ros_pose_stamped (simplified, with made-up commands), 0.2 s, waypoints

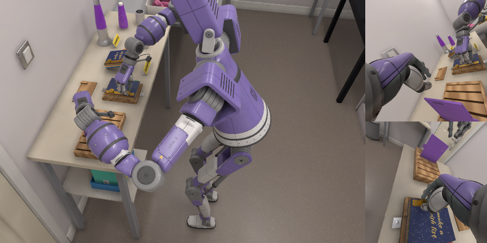R 440 -124 912, 0 -1 -100, 42 91 -1, 11, tips 15 33 125, 24 60 125, 6 58 125, -10 41 57. L 518 128 1056, 24 -39 -89, -47 75 -46, 13, tips 15 -33 124, 24 -61 125, 7 -61 125, -10 -40 66. Base. Camera 27 939 2012, 8 -64 -77, -99 -15 2
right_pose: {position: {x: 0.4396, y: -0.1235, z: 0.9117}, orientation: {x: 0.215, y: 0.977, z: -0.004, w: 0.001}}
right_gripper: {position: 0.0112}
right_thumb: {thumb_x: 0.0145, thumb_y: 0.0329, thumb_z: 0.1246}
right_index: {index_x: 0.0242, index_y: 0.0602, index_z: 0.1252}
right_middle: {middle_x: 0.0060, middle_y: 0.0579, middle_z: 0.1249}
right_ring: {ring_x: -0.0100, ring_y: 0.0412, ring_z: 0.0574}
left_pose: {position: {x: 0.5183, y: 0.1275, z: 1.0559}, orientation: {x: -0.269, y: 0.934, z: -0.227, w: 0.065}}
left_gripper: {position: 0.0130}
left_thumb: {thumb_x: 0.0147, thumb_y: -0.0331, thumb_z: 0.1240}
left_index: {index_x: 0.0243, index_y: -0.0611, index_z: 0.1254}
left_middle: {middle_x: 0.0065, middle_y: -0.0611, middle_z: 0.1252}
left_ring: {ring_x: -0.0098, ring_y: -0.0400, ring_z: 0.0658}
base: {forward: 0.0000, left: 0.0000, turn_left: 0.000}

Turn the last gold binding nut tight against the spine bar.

right_pose: {position: {x: 0.4389, y: -0.1225, z: 0.9095}, orientation: {x: 0.385, y: 0.923, z: 0.000, w: 0.000}}
right_gripper: {position: 0.0005}
right_thumb: {thumb_x: 0.0168, thumb_y: 0.0491, thumb_z: 0.1194}
right_index: {index_x: 0.0228, index_y: 0.0526, index_z: 0.1228}
right_middle: {middle_x: 0.0058, middle_y: 0.0518, middle_z: 0.1219}
right_ring: {ring_x: -0.0100, ring_y: 0.0417, ring_z: 0.0568}
left_pose: {position: {x: 0.5185, y: 0.1275, z: 1.0564}, orientation: {x: -0.269, y: 0.934, z: -0.226, w: 0.065}}
left_thumb: {thumb_x: 0.0148, thumb_y: -0.0334, thumb_z: 0.1240}
left_index: {index_x: 0.0243, index_y: -0.0612, index_z: 0.1254}
left_middle: {middle_x: 0.0065, middle_y: -0.0603, middle_z: 0.1252}
left_ring: {ring_x: -0.0098, ring_y: -0.0401, ring_z: 0.0656}
base: {forward: 0.0001, left: 0.0000, turn_left: 0.000}
